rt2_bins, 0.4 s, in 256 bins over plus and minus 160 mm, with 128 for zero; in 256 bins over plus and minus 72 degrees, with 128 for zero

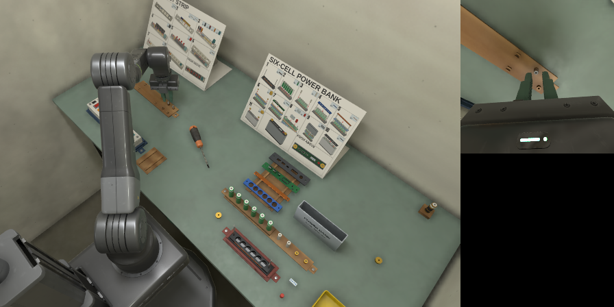R 552 432 868, 0 1 -100, 68 -73 -1, 18. Base. Camera 31 -435 1944, 39 38 -84, 70 -72 1

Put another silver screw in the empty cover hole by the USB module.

0 128 128 120 128 128 128 213 128 128 128
